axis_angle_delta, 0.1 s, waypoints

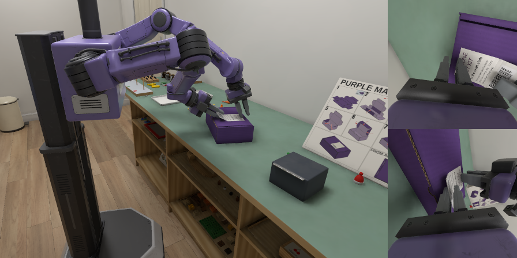R 518 -17 895, 87 -3 -50, 50 -2 87, 12. L 626 -22 893, 34 -2 -94, -94 4 -34, 19. Base. Camera 225 -967 1274, 17 89 -42, 98 -18 1

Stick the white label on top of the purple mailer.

right position: 0.1 0.0 0.0; rotation: 0.14 -0.99 0.04 1.0
left position: 0.0 -0.1 -0.4; rotation: 0.10 0.96 0.26 1.0; gripper: 2.0
base: 0.0 0.0 -0.1
